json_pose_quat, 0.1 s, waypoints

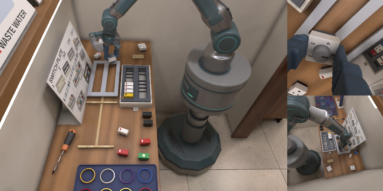R 532 -307 950, 10 -14 -98, 99 8 9, 44. Base. Camera 766 616 1731, -30 -57 -76, -91 42 4
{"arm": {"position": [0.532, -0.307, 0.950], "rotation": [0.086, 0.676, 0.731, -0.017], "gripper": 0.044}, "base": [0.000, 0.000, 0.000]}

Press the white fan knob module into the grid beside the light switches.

{"arm": {"position": [0.508, -0.226, 0.951], "rotation": [0.079, 0.762, 0.642, -0.024], "gripper": 0.034}, "base": [0.000, -0.001, 0.000]}
